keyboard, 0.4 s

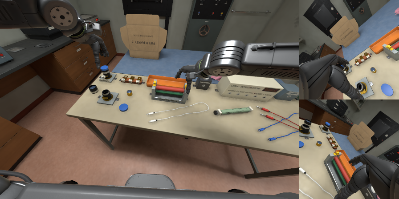R 149 291 352, -5 100 8, -27 -9 96, 81, tips 13 -11 103, 20 89 104, 5 90 105, -9 33 56, -18 33 51. L -197 205 402, 0 100 0, -4 0 -100, 81, tips 13 10 103, 18 -89 104, 3 -90 105, -11 -90 102, -24 -88 86. Base. Camera 521, 0 75 66, 100 0 0

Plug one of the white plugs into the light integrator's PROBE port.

R> d3 f3 s5 k2 e3
